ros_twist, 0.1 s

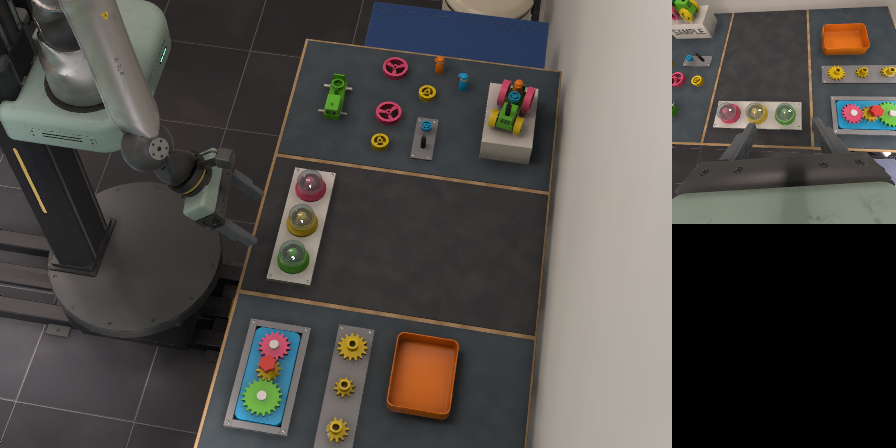R 424 -280 144, 62 7 -78, 11 -99 0, 79. Base. Camera 758 -1122 1514, -12 52 -84, 98 19 -2

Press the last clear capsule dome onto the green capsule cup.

finished: true
